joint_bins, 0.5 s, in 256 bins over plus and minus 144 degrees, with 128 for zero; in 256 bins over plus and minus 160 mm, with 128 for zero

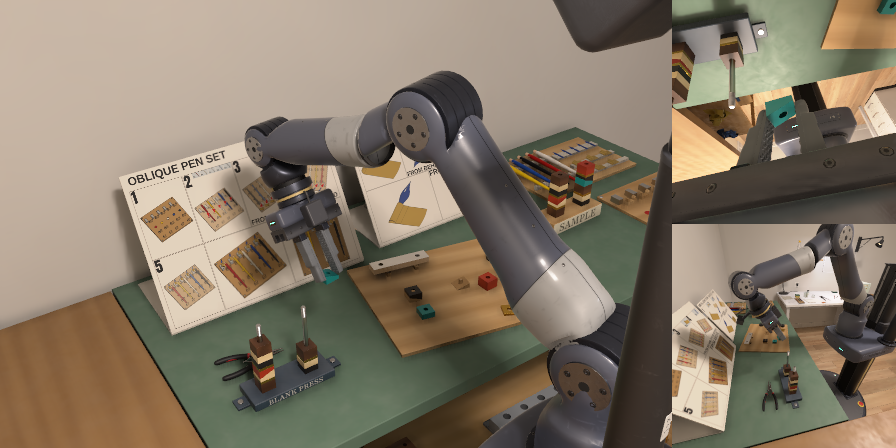R joints -8 51 55 3 105 7, 516 79 182, -53 -2 -85, 2 -100 1, 25. Torso joints 531. Base. Camera -283 668 876, 68 -52 -52, -63 -78 -4

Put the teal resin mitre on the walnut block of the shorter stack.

125 129 130 133 124 137 1 128 128 128 128
